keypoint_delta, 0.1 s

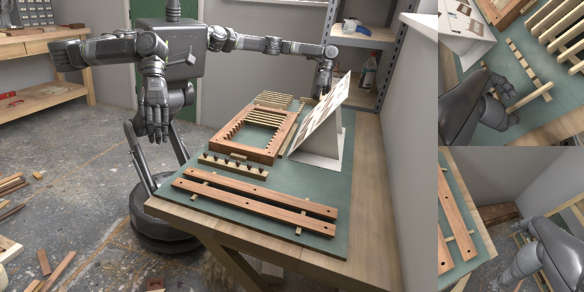R -139 346 735, 0 100 0, 20 0 -98, 96, tips 15 -12 123, 21 106 124, 4 106 125, -13 107 122, -28 104 102. L 552 478 1520, 9 97 22, 40 -24 89, 28, tips 15 -26 124, 24 -68 125, 7 -69 125, -10 -40 66, -21 -39 59. Base. Camera 1333, 2 47 88, 100 -5 0

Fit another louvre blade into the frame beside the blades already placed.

R500500500 L500504500498500496501498504t500498500i500502500m500503500r500500500l500500499
